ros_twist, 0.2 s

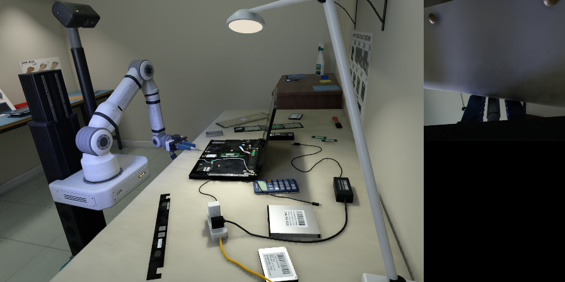R 334 307 12, 96 -28 0, 28 96 -1, 24. Base. Camera 962 -798 505, -39 85 -35, 92 39 -9

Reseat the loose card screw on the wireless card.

twist: {linear: {x: 0.007, y: -0.003, z: 0.044}, angular: {x: 0.01, y: -0.01, z: -0.02}}
gripper: {position: 0.024}
cmd_vel: {linear: {x: 0.000, y: 0.000}, angular: {z: 0.00}}
